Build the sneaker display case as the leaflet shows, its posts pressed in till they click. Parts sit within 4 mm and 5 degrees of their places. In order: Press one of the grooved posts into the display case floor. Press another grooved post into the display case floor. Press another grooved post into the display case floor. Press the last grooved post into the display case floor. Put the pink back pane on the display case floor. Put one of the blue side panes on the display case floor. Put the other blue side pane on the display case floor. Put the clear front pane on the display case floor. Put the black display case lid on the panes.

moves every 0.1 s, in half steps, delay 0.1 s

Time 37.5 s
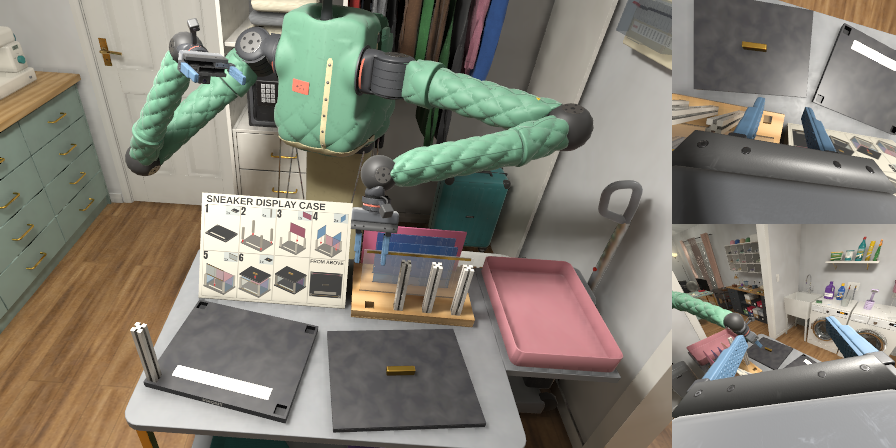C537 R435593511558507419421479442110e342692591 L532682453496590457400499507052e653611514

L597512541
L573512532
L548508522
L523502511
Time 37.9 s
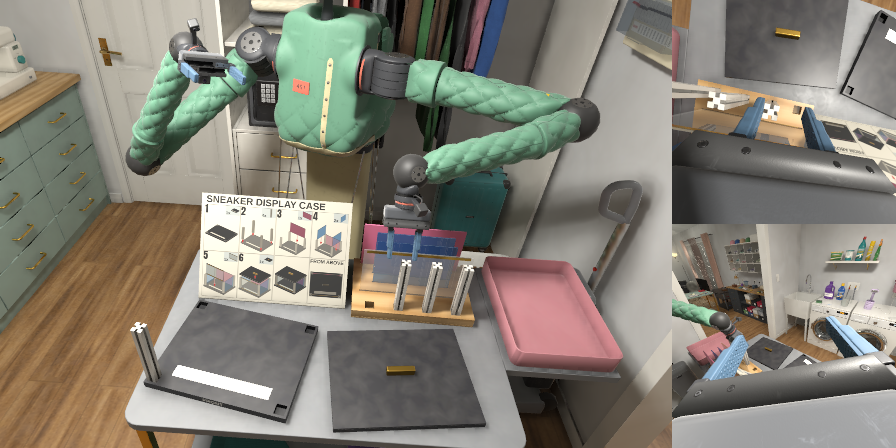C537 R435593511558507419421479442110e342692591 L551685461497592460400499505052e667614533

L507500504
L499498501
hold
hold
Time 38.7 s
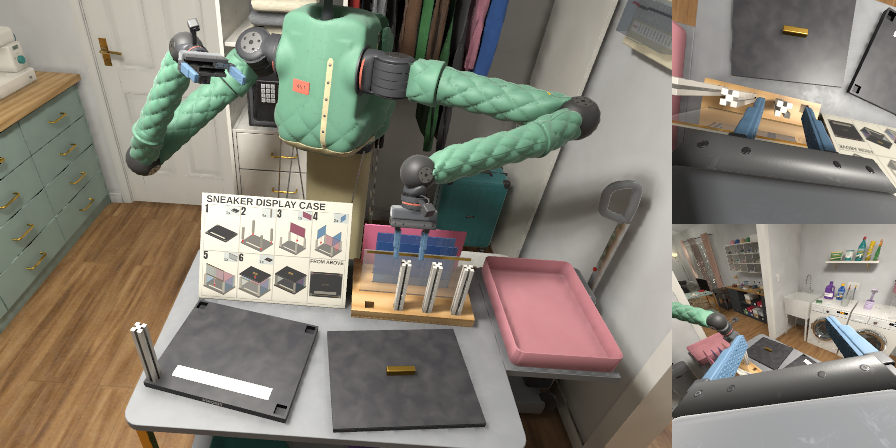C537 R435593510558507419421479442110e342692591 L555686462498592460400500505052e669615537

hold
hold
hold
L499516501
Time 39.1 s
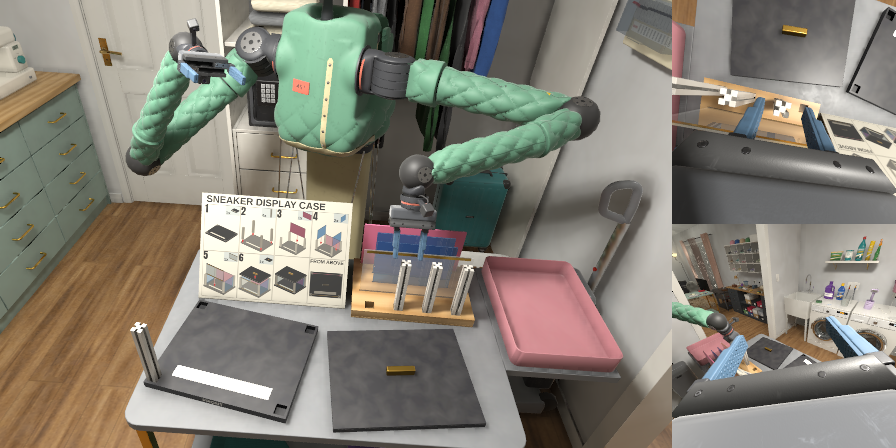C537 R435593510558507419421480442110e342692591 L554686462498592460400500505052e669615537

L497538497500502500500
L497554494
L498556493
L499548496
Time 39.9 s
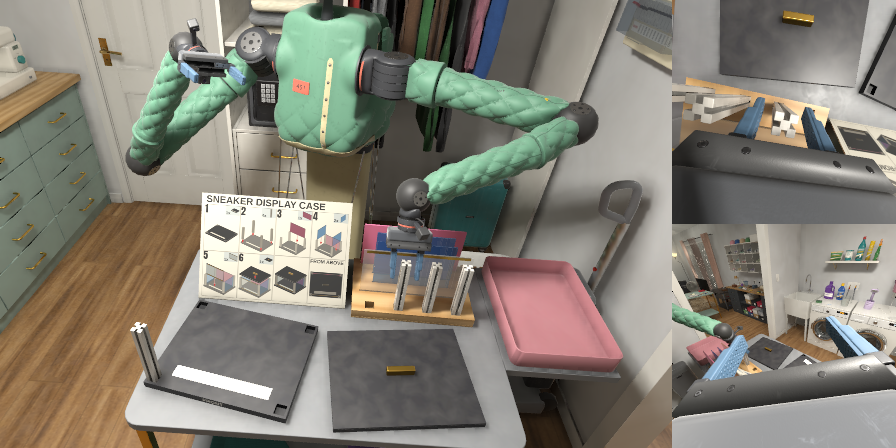C537 R435593510558507419421480442110e342692591 L554701460497592461400500506052e666617533

L499496501500500500460
L499496501500500500460
L499496501500500500460
hold
hold
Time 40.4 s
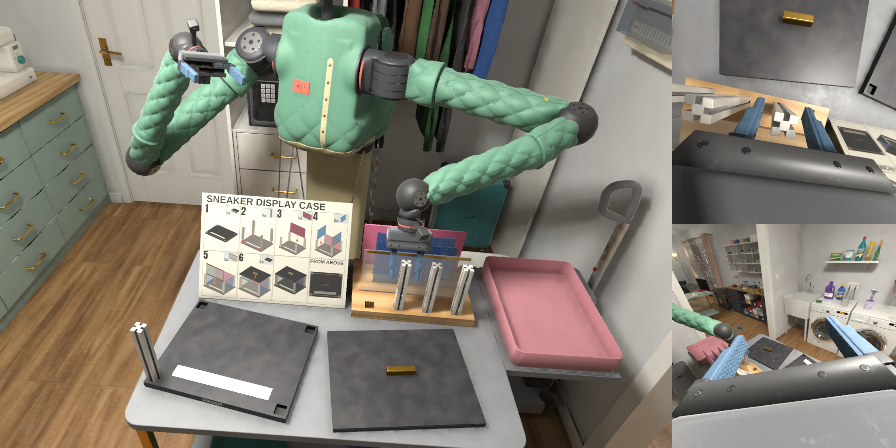C537 R435593510558507419421480442110e342692591 L554701460497592461400500506052e666617533

hold
L499496504500500500462
hold
L500494503
L500474503
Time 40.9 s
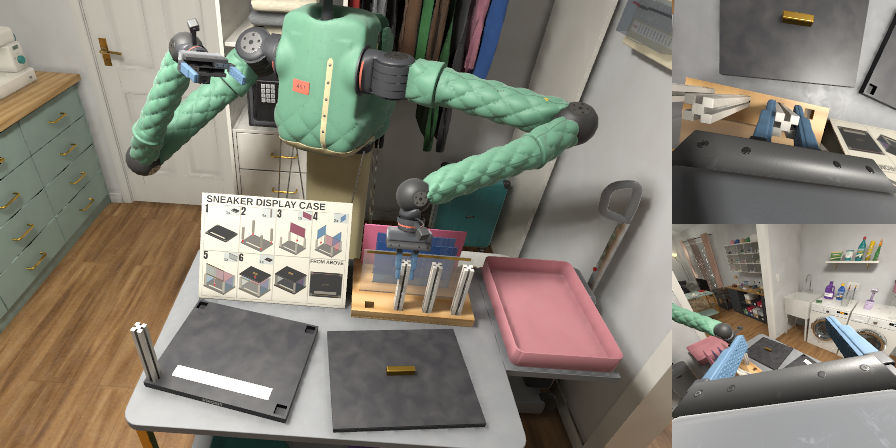C537 R435593510558507419421480442110e342692591 L554701460497592461400500506024e666617533

L497450503
L486430503
Re503504497 L470426502e486484475
L441446501500502500500e461484443
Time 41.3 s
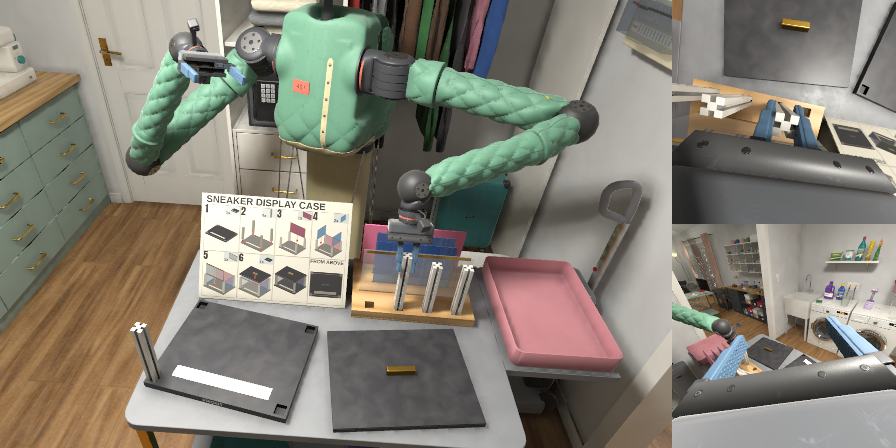C537 R435593510558507419421479442110e342692591 L553693460497592461400499506024e667616534

L412472498500504500500e441482415
L391490500
L385494500500504500500
L387496502500504500500e410488398
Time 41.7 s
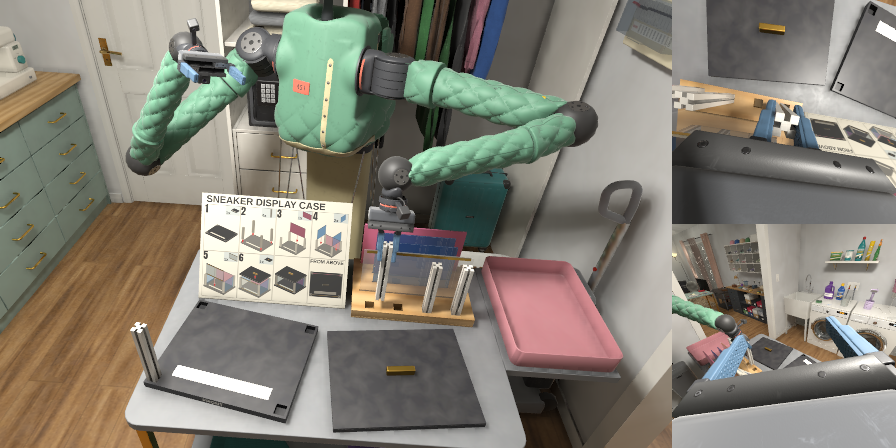C537 R435593510558507419421480442110e342692591 L537686460496592461400499508024e657612519

L388496503500506500500e403486402
L390494501
L388496503499504501500
L387496502499504501500
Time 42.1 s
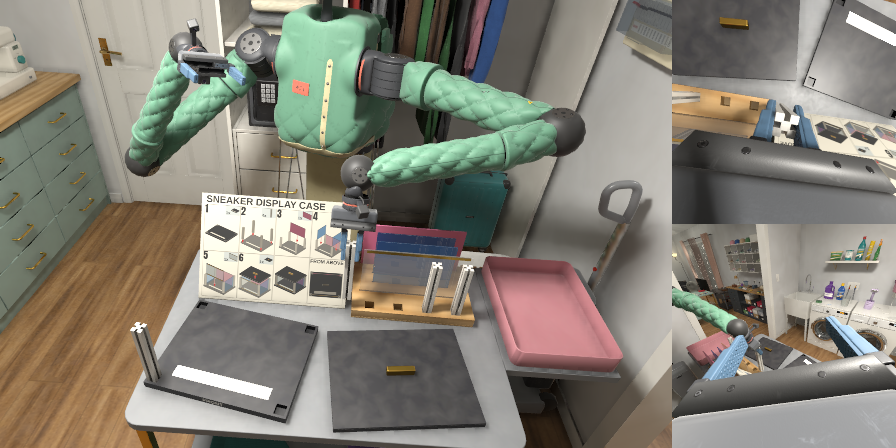C537 R435593510558507419421480442110e342692590 L514686459496592462401500511024e639610500

L387496502500506500500e387494424
L391496500e390494432
L387496502500504500500e386498436
L388498503499504501500e385500444
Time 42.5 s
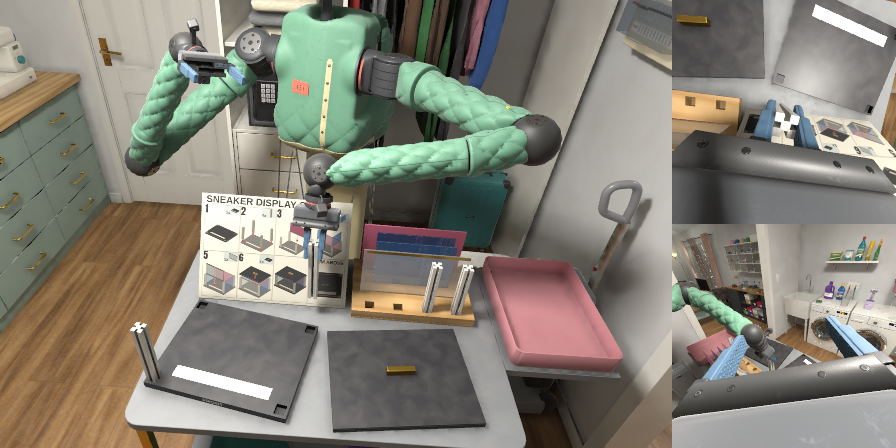C537 R435593510558507419421479442110e342692590 L491686459494592462401500514024e617609485

L387494502499506501500
L390496501499506501500
L387496502500506500500e382508461
L390496501500504500500e382502466
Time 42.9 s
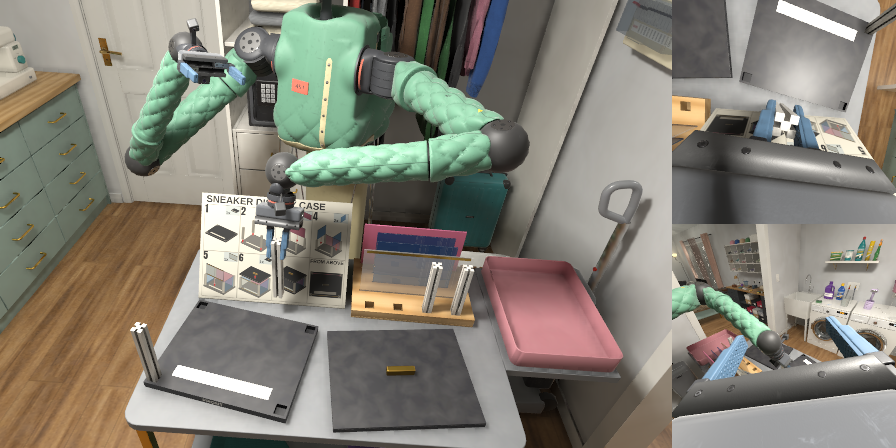C537 R435593511558507419421480442110e342692591 L468686459493592462402499517024e595609475

Re501506499 L388496500500504500500e382504472
L390496501499504501500e388508477
L391498500499504501500e388512483
L391492500499504501500
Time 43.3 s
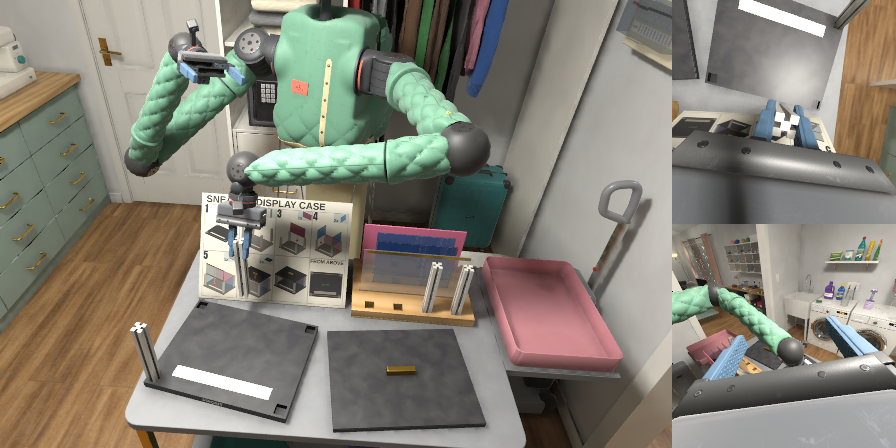C537 R435594510558507419421480442110e342692590 L445686458492592462402500520024e572609469

L393502501500504500500
L409516501
L432538501499502501500
L463544500499502501500e452532501
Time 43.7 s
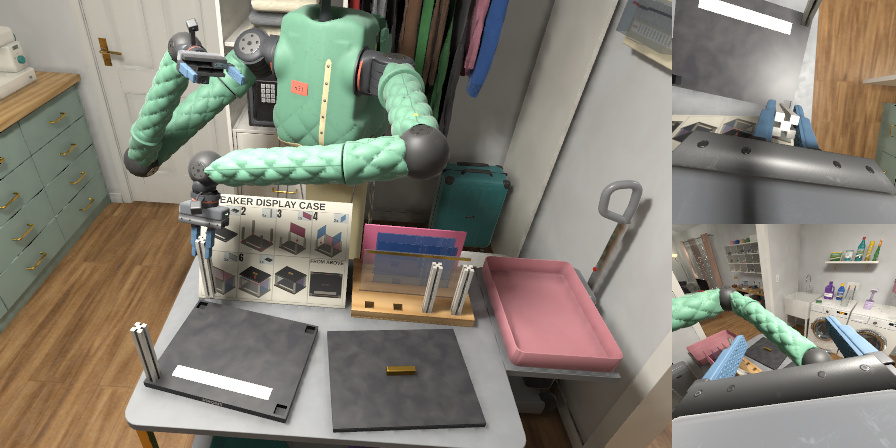C537 R434593511558507419421480442110e342692590 L423688458491592462403500522024e551611467

L487538502
L500518500
L504506501
hold
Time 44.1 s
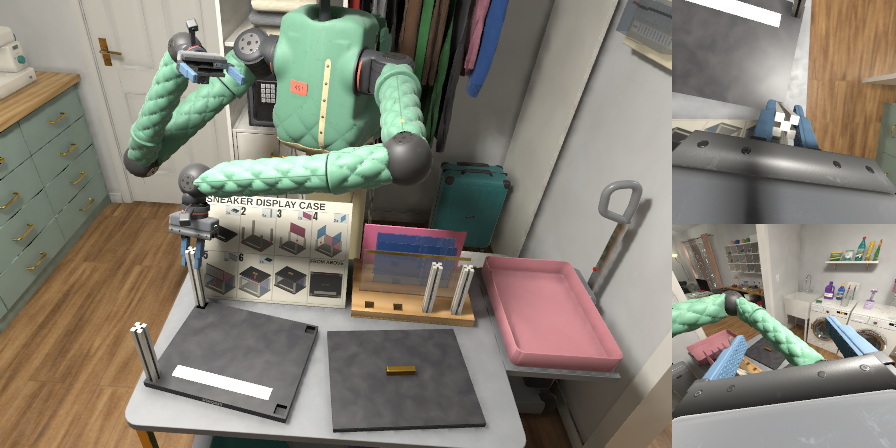C537 R435593511558507419421480442110e342692590 L417696458491592462403500523024e545615467

hold
hold
hold
L506498500
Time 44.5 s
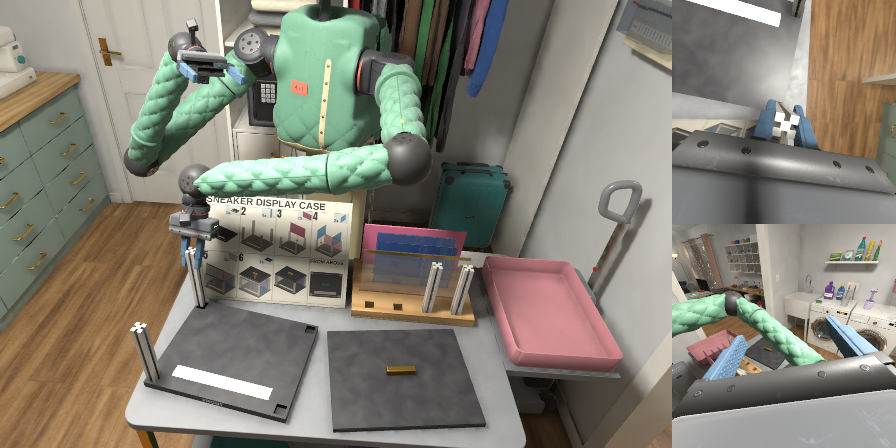C537 R434593511558507419421480442110e342692590 L417696458491592462403500523024e545615467

L507498498
hold
hold
hold
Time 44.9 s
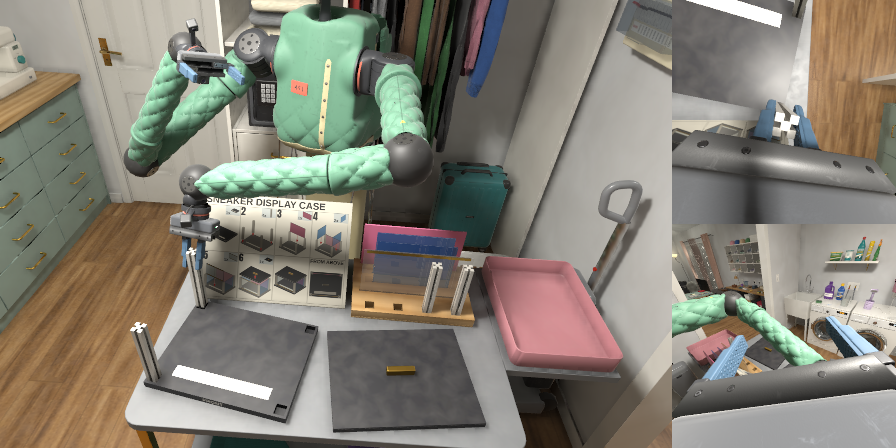C537 R435593511558507419421480442110e342692590 L418696457491592462403500523024e546615467

L501498501
L501500501
L504504501
L504504501
L504508501
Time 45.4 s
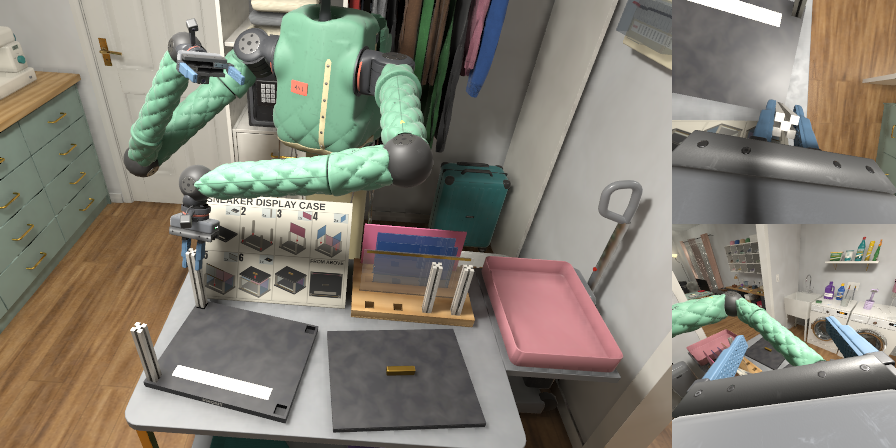C537 R434593511558507419421480442110e342692590 L418697457491592462403500523024e545616467

L501510501
L501518501
L501526501
L503528503
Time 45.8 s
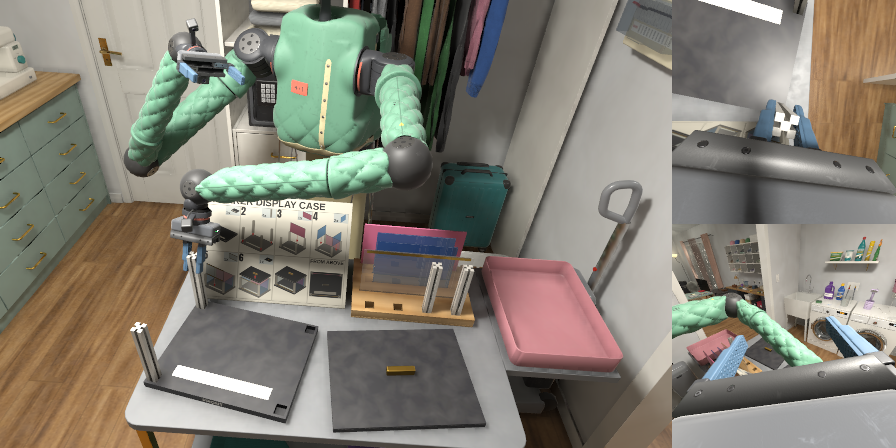C537 R434593511558507419421480442110e342692590 L418700457491592462403500523024e545618467

L503532503
L501534501
hold
hold
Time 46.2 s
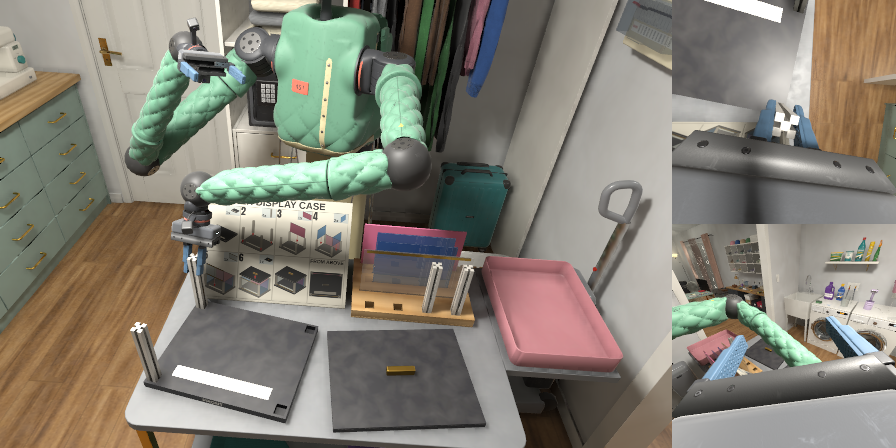C537 R435593511558507419421479442110e342692590 L418701458491592462403500523024e544619467

hold
L504520501
L504506501e497502500
L501496501
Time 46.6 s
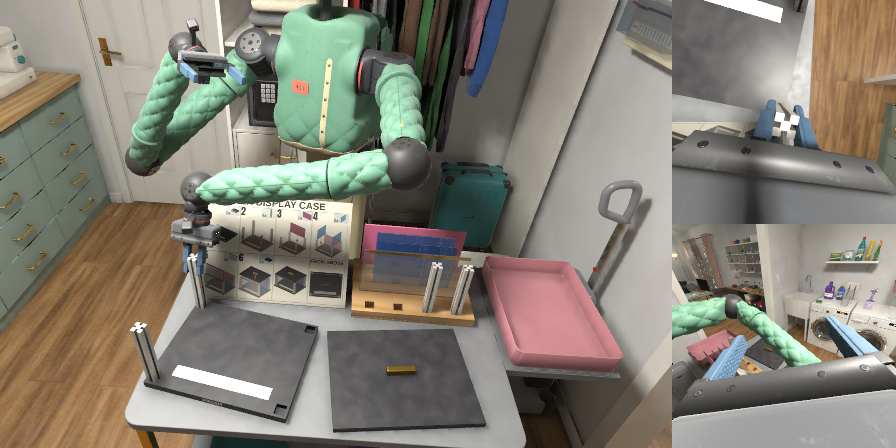C537 R435593511558507419421480442110e343693590 L418701458491592462403500523024e545619467

L503490503
L503488503
hold
hold
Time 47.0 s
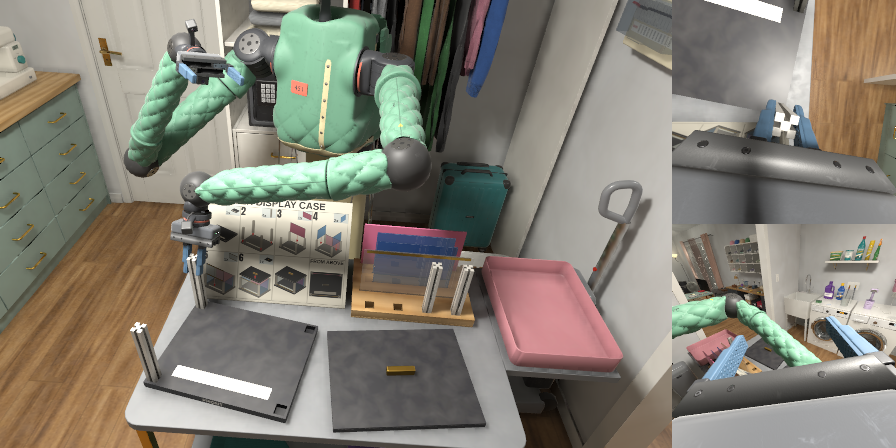C537 R434593510558507419421480442110e342692590 L417701457491592462403500523024e545618467

hold
hold
L501492501497500500500
L501494501
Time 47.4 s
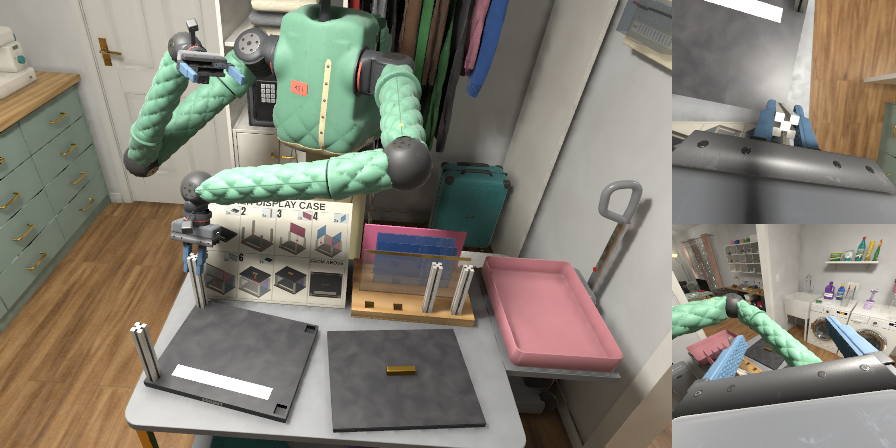C537 R435593511558507419421480442110e342692590 L418700457491592462403500524024e545617467

L501498501
L503500503497500500528
hold
hold
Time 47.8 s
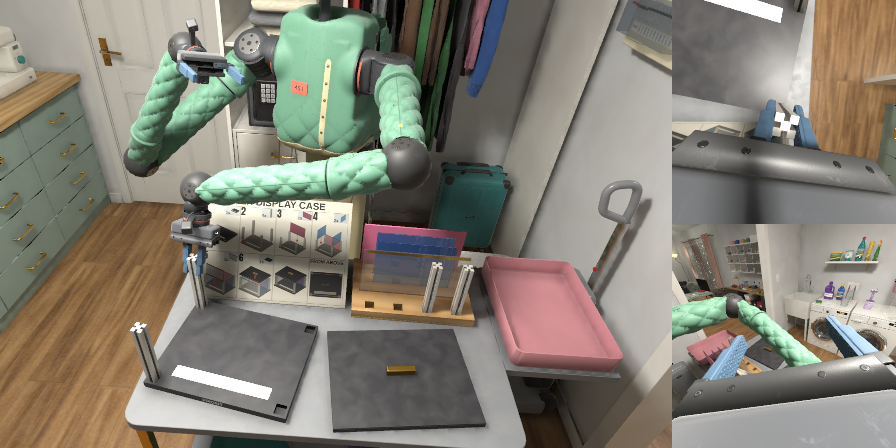C537 R434593511558507419421480442110e342692590 L417701457491592462403500523024e545618467

hold
L503496500
L503476500
L504450501
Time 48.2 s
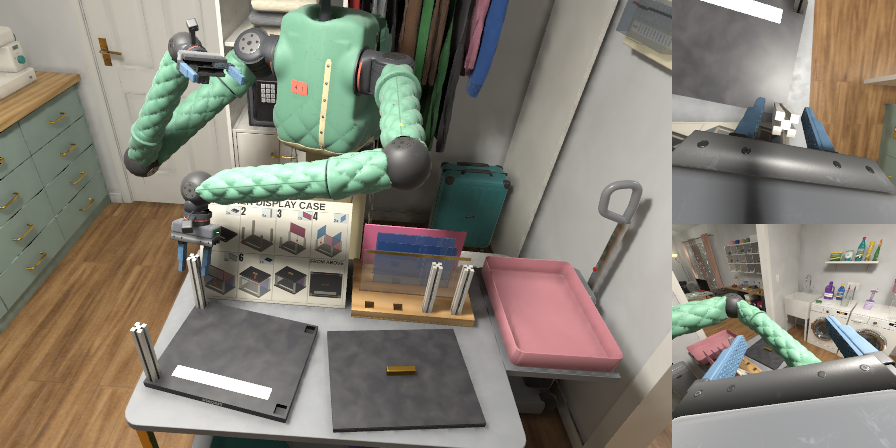C537 R434593511558507419421480442110e342692590 L418701458491592461403500523052e545618467

L509424503
L520414503e520460500
L550430504e541466501
Re501506504 L581458503500498500500e571480502
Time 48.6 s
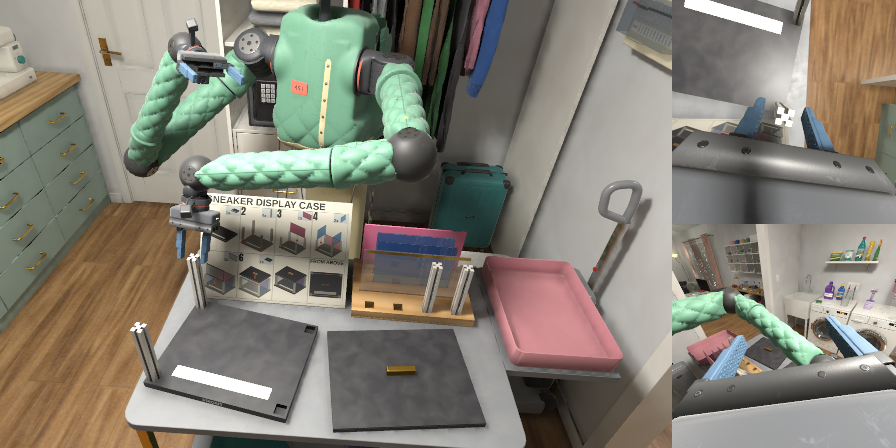C537 R434593511558507419421480442110e342692590 L419688457491592461403500523052e548611467

L606484503500496500500e591494504
L615492503500496500500
L619500504500496500500
L616498504500496500500
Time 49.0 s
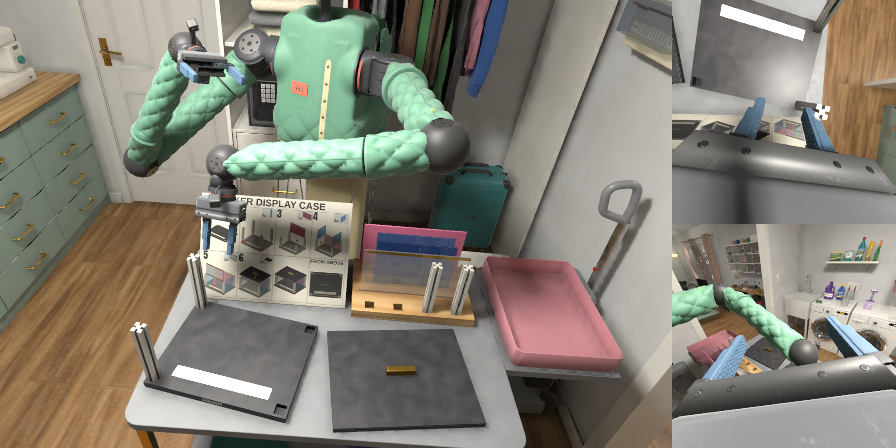C537 R435593511558507419421480442110e342692589 L438682458491592461402500522052e567607468

L613498504500496500500e602502521
L616498504500496500500e599500527
Re504506504 L616498504500494500500e604500531
L613500507e598508537
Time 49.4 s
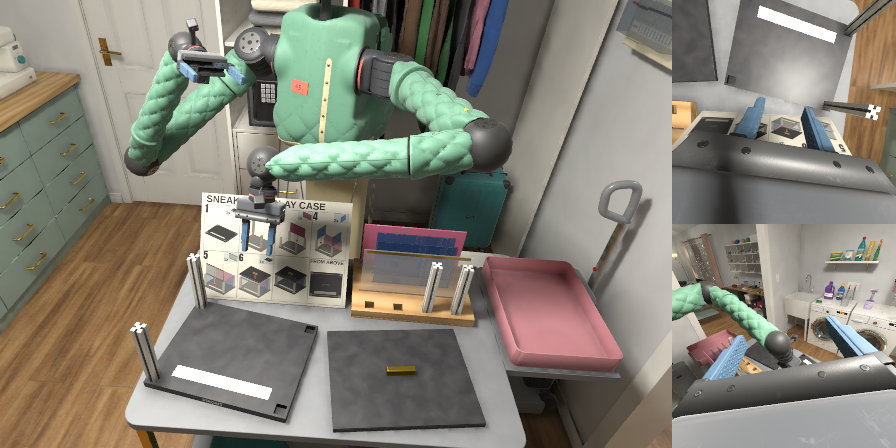C537 R435593511558507419421480442110e342692591 L462682458492591460402499519052e590606473

L613498504501496499500e604508542
L615496503500496497500e600506547
L613500504499496499500e600506552
L613496504499496499500
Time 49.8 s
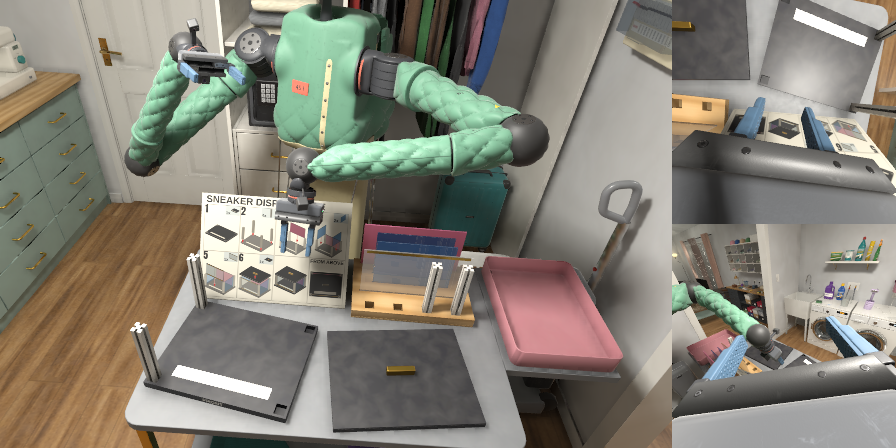C537 R435593511558507419421480442110e342692590 L486683459493592460401500516052e613607483

L612496506500496500500
L613498507500496500500
L615498506500496500500e594512578
L612498506499496499500e586506578
